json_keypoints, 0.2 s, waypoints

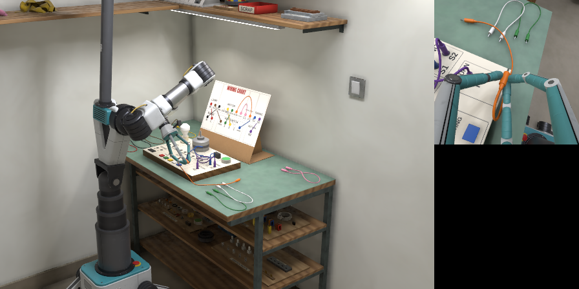R 344 -136 911, 10 -72 -69, -98 3 -17, 6, tips 0 -13 199, 3 6 199, -7 4 198. Base. Camera -1127 -2284 1935, 57 74 -34, 79 -61 0
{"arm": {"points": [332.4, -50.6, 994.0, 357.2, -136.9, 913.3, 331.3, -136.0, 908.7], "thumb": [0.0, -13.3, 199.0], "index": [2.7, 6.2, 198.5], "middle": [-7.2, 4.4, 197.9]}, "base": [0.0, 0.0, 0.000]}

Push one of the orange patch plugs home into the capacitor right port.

{"arm": {"points": [355.9, -80.0, 1059.0, 380.3, -132.5, 953.1, 354.7, -130.7, 949.4], "thumb": [0.0, 2.7, 193.0], "index": [-14.3, -7.8, 189.5], "middle": [9.8, -4.6, 189.9]}, "base": [-0.1, -0.1, 0.000]}
